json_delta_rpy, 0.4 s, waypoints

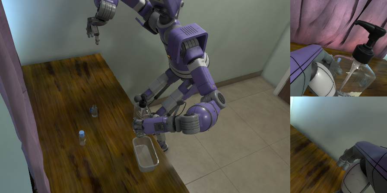R 487 -74 302, 0 0 -100, 14 -99 0, 63, tips 15 8 124, 21 86 126, 4 86 126, -13 86 122. L 449 434 194, 4 -82 -57, -100 -5 0, 45, tips 15 -14 125, 21 -73 126, 4 -74 125, -12 -75 121. Camera 836 1012 958, -41 -61 -67, -88 46 12

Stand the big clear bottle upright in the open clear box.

{"right": {"position": {"x": 0.0, "y": -0.2, "z": 0.0}, "thumb": {"thumb_x": 0.1, "thumb_y": 0.1, "thumb_z": 0.0}, "index": {"index_x": -0.3, "index_y": 0.8, "index_z": -0.5}, "middle": {"middle_x": 0.3, "middle_y": -0.1, "middle_z": -0.2}, "ring": {"ring_x": 0.1, "ring_y": -0.2, "ring_z": 0.0}}, "left": {"position": {"x": -7.8, "y": 64.1, "z": 0.0}, "rotation": {"roll": 0.1, "pitch": 0.3, "yaw": 2.4}, "grip": 0.32, "thumb": {"thumb_x": 1.8, "thumb_y": -27.0, "thumb_z": -5.0}, "index": {"index_x": -1.0, "index_y": 14.0, "index_z": -3.0}, "middle": {"middle_x": 0.8, "middle_y": 8.5, "middle_z": -3.0}, "ring": {"ring_x": 0.3, "ring_y": 2.7, "ring_z": -0.4}}}
